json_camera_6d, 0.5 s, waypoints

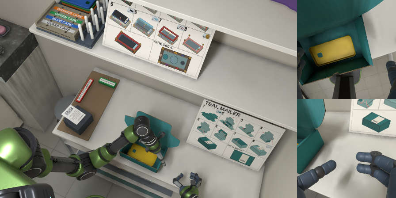R 194 382 1322, 2 -53 85, 100 7 2, 34, tips 0 -26 129, 12 24 130, -12 25 130. L 21 270 1329, 1 46 89, 67 66 -35, 126, tips 0 85 139, 12 -85 140, -12 -85 140. Base. Camera 1407, 5 -50 -87
{"right": {"position": [0.194, 0.382, 1.322], "rotation": [0.071, -0.846, -0.529, 0.997, 0.072, 0.019], "gripper": 0.034, "thumb": [0.000, -0.026, 0.129], "index": [0.012, 0.024, 0.130], "middle": [-0.012, 0.025, 0.130]}, "left": {"position": [0.021, 0.270, 1.329], "rotation": [0.745, -0.598, 0.295, 0.667, 0.660, -0.347], "gripper": 0.126, "thumb": [0.000, 0.085, 0.139], "index": [0.012, -0.085, 0.140], "middle": [-0.012, -0.085, 0.140]}, "base": [0.000, 0.000, 0.000]}

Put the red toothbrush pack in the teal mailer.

{"right": {"position": [0.194, 0.382, 1.322], "rotation": [0.070, -0.846, -0.528, 0.997, 0.072, 0.018], "gripper": 0.034, "thumb": [0.000, -0.026, 0.129], "index": [0.012, 0.025, 0.130], "middle": [-0.012, 0.025, 0.130]}, "left": {"position": [-0.041, 0.140, 1.271], "rotation": [0.668, -0.714, -0.209, 0.611, 0.687, -0.394], "gripper": 0.112, "thumb": [0.000, 0.063, 0.145], "index": [0.012, -0.062, 0.146], "middle": [-0.012, -0.062, 0.146]}, "base": [0.000, 0.000, 0.000]}
